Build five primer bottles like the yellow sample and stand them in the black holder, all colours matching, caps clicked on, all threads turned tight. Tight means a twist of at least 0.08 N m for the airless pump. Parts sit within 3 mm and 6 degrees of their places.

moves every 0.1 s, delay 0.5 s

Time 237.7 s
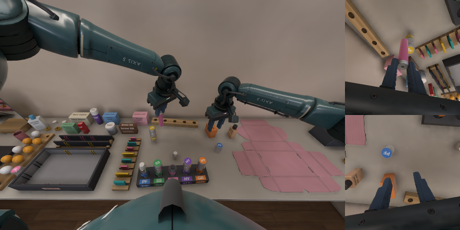C541 R548603343500600500406500467042e605547294 L487582342478595520432500427019e437498303 E500541

L514513458500482499500e522497495
L511518468499481499500
L506523481499484500500
L503528492500490500500
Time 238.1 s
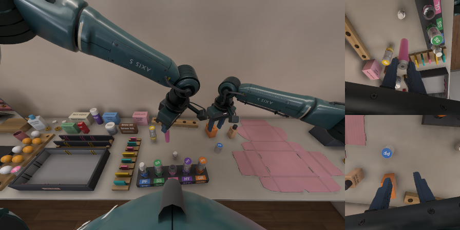C541 R548603343500600500406500467042e605547294 L494583319474595514452500413019e445492298 E500541

L501523498500495500500
L500511500
L500502500500500499500
hold
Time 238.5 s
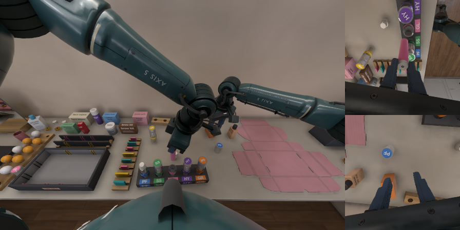C541 R548603343500600500406500467042e605547294 L498590305471595507475499403019e454493298 E500541

hold
L498503501
L497506501499500501500
L497508501
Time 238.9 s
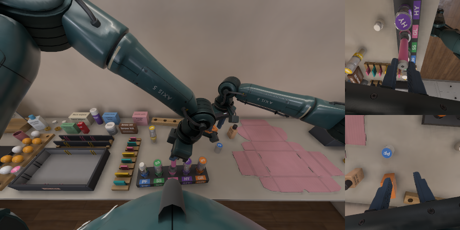C541 R548603343500600500406500467042e605547294 L498596305471596506479499402019e456496299 E500541

L499507501
L500507501
L500507500
hold
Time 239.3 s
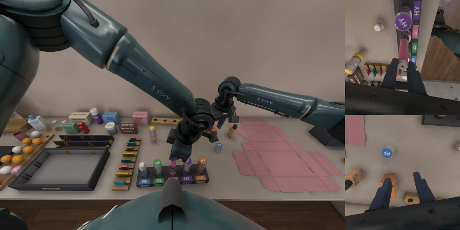C541 R548603343500600500406500467042e605547294 L498597305471596505479499402019e456496300 E500541

hold
hold
L500514500e500513508
L500528500e499529516
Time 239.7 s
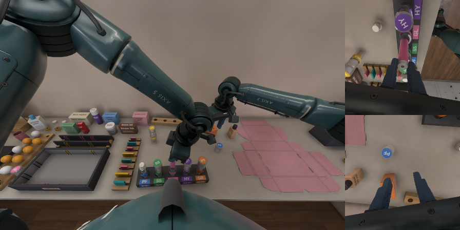C541 R548603343500600500406500467042e605547294 L497600305471595505479499402019e457498301 E500541

L499536500e498540520
L499535501e496540518
L500526500e499528511
L500517500
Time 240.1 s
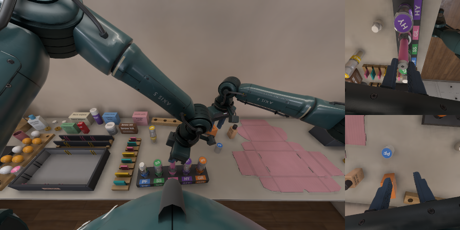C541 R548603343500600500406500467042e605547294 L497602305471595505479499402019e457500302 E500541

L500508500
L500503500500500500510e499507502
L500501500500500500509e497506502
Le499503501
